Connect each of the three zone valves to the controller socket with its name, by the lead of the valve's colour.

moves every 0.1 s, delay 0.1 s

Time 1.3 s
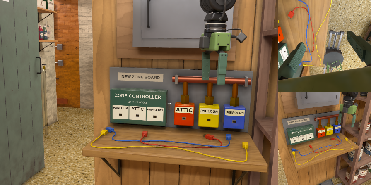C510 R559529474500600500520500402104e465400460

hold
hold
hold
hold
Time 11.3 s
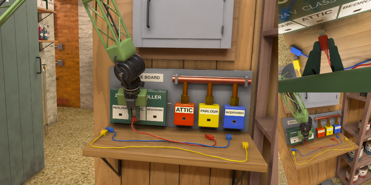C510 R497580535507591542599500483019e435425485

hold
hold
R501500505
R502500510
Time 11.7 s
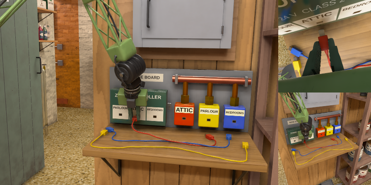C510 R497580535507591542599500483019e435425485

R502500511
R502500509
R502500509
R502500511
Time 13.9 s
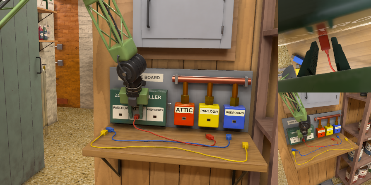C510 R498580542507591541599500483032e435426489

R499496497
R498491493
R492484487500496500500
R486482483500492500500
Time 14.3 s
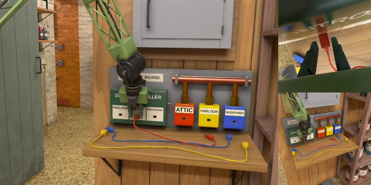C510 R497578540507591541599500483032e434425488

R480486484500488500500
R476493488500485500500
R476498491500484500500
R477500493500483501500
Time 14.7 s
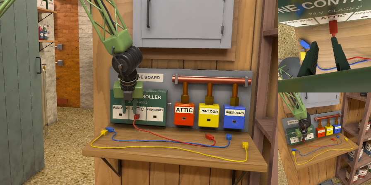C510 R489572534501591542600499500032e429419482

R477503495500483501500
R478506497500483500500
R479509499500484500500
R481514501500484500500
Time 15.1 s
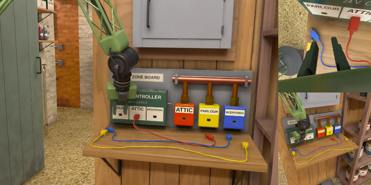C510 R479573531490591541597500525032e428419482

R484520505500484501500
R488523507500485501500
R493520507500489500500
R495512505500494500500
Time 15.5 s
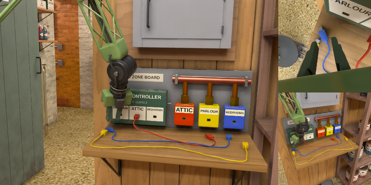C510 R472582533480591537588500548032e433424486

R498506502
hold
R500500500
hold
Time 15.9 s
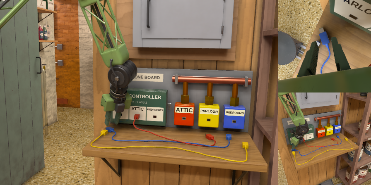C510 R471585534478590536585500552032e435426489

hold
hold
R497503503500496500495
R495506507500493500500
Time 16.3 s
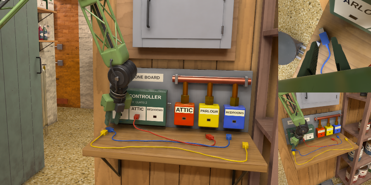C510 R471585534478591536585500553032e435426489

R493510511500491500500
R492512511500490500500
R493513509
R495511506500498500500
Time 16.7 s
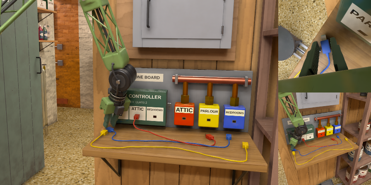C510 R468590539473590533577500564027e437429494

R498507503
R500505500
R503503496
R506501493
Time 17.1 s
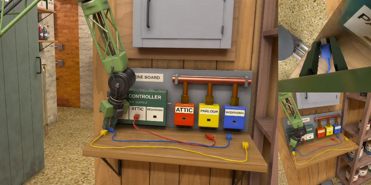C510 R467593539473591532577500564027e438432496

R506500493
R504500495
R503500497
hold
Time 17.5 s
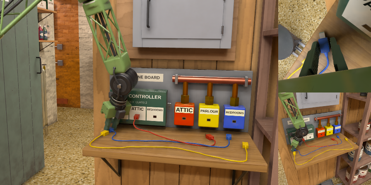C510 R469593537472590533577500564027e440432494

hold
R500500500500500500473
hold
hold
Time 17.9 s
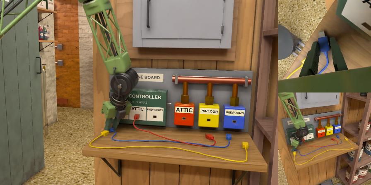C510 R469593537472590533577500564023e440432494

hold
hold
hold
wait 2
R500495500
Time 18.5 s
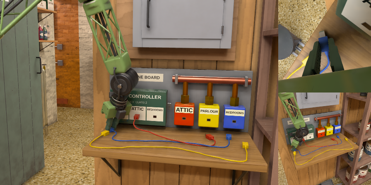C510 R469593537472590533577500564019e440432494

R500488500500501500500
R500478500500504499500
R502469500500508500500
R510463498500513500500
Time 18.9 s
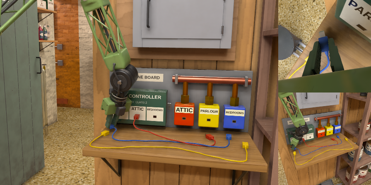C510 R469588537474591533578500562019e436429492

R520465495500517500500
R528475493500518500500
R533485492500518500500
R535494492500518500500
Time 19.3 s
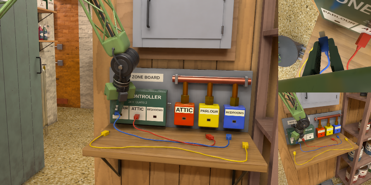C510 R477573535482591538591500542019e429420485

R536498491500518500500
R537501491500518500500
R537502491500518500500
R539504493500518499500
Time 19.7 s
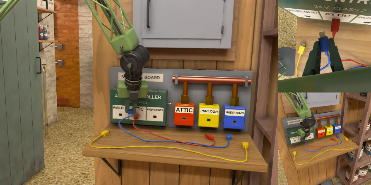C510 R493572531493591542599501516019e433422481

R541507496500518499500
R536514501500515500500
R528517506500512500500
R518515509500507499500
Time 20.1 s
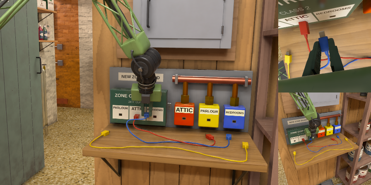C510 R510575530503591542600501490019e440427480

R509510507500503499500
R504504503
R501502500500501500500
hold
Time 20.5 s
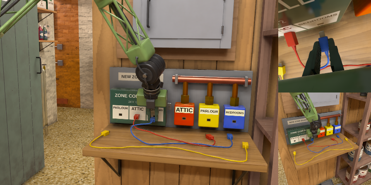C510 R515580533507591542599500483019e444432482

hold
R501499505
R502499510
R502499511
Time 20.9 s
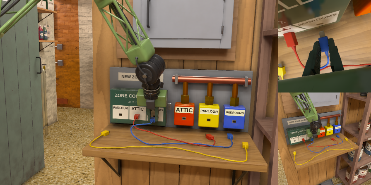C510 R515580533507591542598500483019e444432483

R502500510
R502500510
R502500511
R502500512
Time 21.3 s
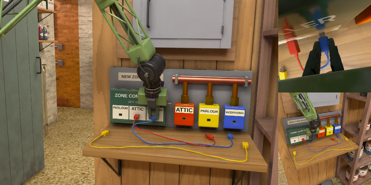C510 R516580537507591542598500483019e444433485

R503500513
R503500512
R502500511
hold
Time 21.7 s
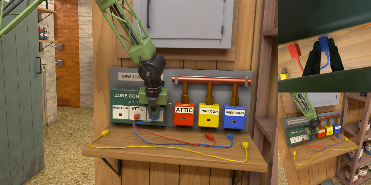C510 R517580539506591541598501483019e444433487

hold
R502500504
R501500500
R500500499
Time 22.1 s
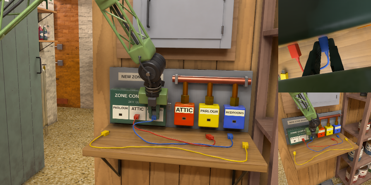C510 R517580539507591541598500483019e444433487

hold
R499500501501500500500
hold
hold
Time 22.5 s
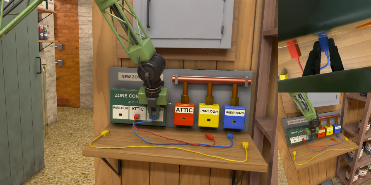C510 R517580540507591542598500482019e444433486

R499500500500500500513
hold
hold
R500500500
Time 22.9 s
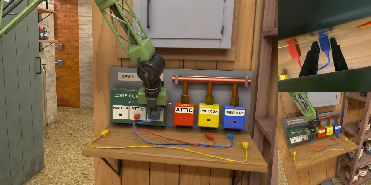C510 R516580539508591542598500482032e444433486

hold
hold
R499495496
R497489491
R487483483
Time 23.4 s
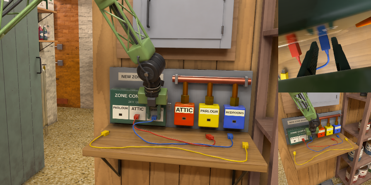C510 R516578538507591542598500482032e443432486

R476483479500501500500
R463487478500502500500
R454494481500503500500
R451498482500503500500
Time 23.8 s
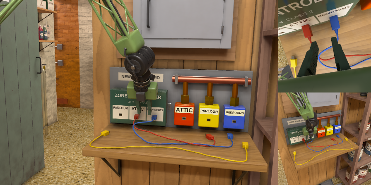C510 R504572529509590542598500480032e435423480

R450500483499503501500
R450501484499504501500
R450502485500504501500
R451506486500503500500
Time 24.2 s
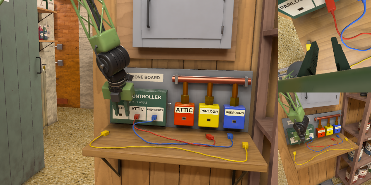C510 R482572522511590541597500474032e424414477

R456512490500503500500
R469521498499503501500
R484528505
R495526508
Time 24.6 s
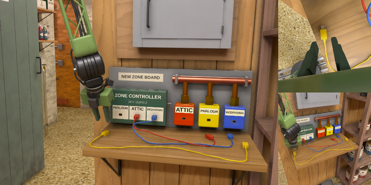C510 R466579519513591540595500470032e420412477

R499516506500501500500
R501507504
R501503502
hold
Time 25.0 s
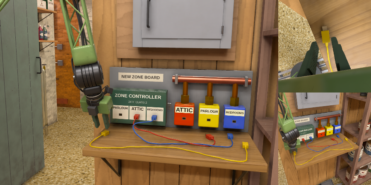C510 R465585521513591540595500469032e426417482

hold
R501503501500501500500
R502508502500503500500
R503514505500505500500
R504516506500506500500
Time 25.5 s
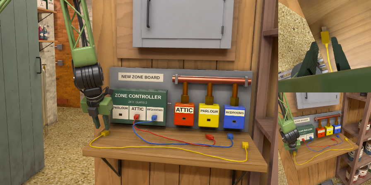C510 R466587521514591540594500467032e427418483

R503514505
R502510504
hold
R500501501
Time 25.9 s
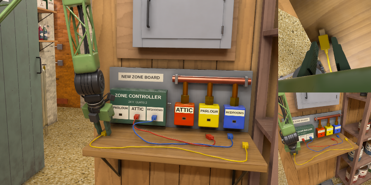C510 R467593524516591539592500462032e431423487

hold
R500500500500500500468
hold
hold
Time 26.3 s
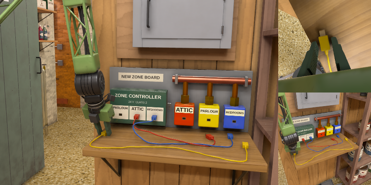C510 R467593524516591539592500462030e432423488

hold
hold
hold
hold
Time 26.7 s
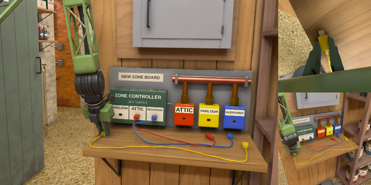C510 R467593524516591539592500462019e432423488

hold
R500497500
R500492500
R501484501500498500500
R503480503500496500500
R508481507500495500500
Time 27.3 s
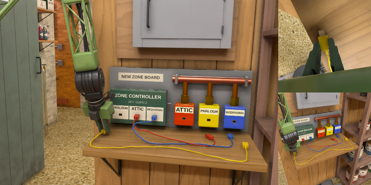C510 R467589524516591539593500463019e429420486

R513484512500493500500
R516488515500492500500
R518491518500491500500
R517495521500491500500
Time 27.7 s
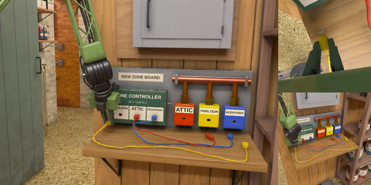C510 R472582529512591540596500472019e425417485

R514496520500493500500
R509497516
R504498511501498499500
hold
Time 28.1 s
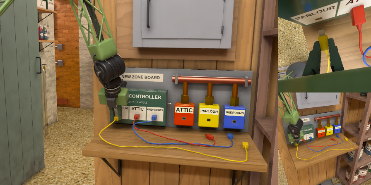C510 R478580537507591541598500482019e426419488

R500500501500500500500
hold
hold
R501500505
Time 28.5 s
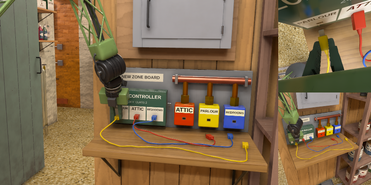C510 R478580538507591541599500483019e426420489

R502500510
R502500511
R502500508
R502500509
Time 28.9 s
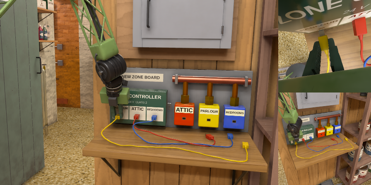C510 R479580542507591541599500483019e426420491

R502500511
R502501512
R502501512
R502501511
